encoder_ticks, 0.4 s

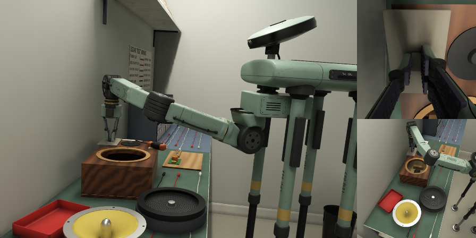R joints -14 107 86 74 75 98 33, 765 -254 153, 1 -1 -100, -100 10 -1, 13. Torso joints 612. Base. Camera 618 1108 462, -11 -98 -15, -99 10 7
1894,3263,3025,2892,2900,3162,2425,13,612,0,0,2048

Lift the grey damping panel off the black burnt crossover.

1894,3264,3025,2892,2900,3162,2425,46,612,0,0,2048
